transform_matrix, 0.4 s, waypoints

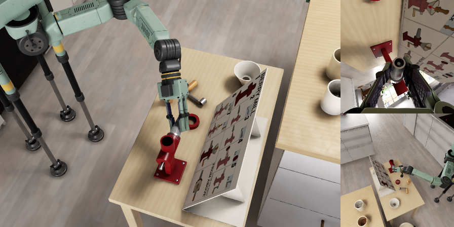R 885 68 133, 59 -51 -62, 81 38 45, 29. Base. Camera 1353 -427 1178, -41 40 -82, 75 65 -5
matrix: -0.005 0.806 0.592 0.885 0.768 0.382 -0.514 0.068 -0.640 0.453 -0.621 0.133; gripper: 0.029
base: 0.000 0.000 0.000

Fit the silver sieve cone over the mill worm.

matrix: 0.002 0.809 0.587 0.885 0.768 0.375 -0.519 0.068 -0.640 0.452 -0.621 0.134; gripper: 0.054
